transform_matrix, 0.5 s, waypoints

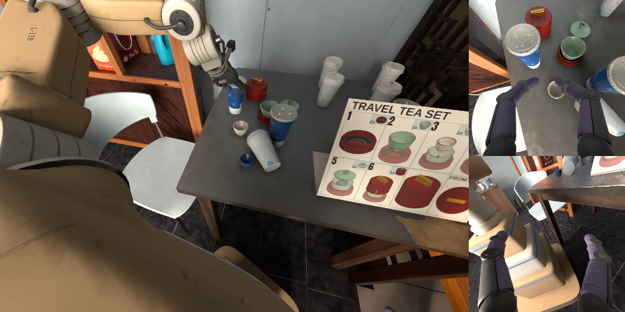R 219 -241 779, 11 95 -27, 89 -22 -40, 126, tips 0 -74 146, 0 74 147. L 529 398 956, 63 12 -77, 18 -98 0, 26, tips 0 21 146, 0 -21 147. Base. Camera 86 47 1287, 49 39 -78, 62 -78 0
right matrix: 0.443 0.889 0.113 0.219 0.199 -0.221 0.955 -0.241 0.874 -0.400 -0.275 0.779; gripper: 0.126; thumb: 0.000 -0.074 0.146; index: 0.000 0.074 0.147
left matrix: 0.758 0.177 0.628 0.529 0.135 -0.984 0.115 0.398 0.639 -0.003 -0.769 0.956; gripper: 0.026; thumb: 0.000 0.021 0.146; index: 0.000 -0.021 0.147
base: 0.000 0.000 0.000

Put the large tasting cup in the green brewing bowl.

right matrix: 0.442 0.890 0.113 0.219 0.199 -0.221 0.955 -0.241 0.875 -0.399 -0.274 0.778
left matrix: 0.758 0.169 0.630 0.525 0.132 -0.986 0.106 0.396 0.639 0.003 -0.769 0.802; gripper: 0.025
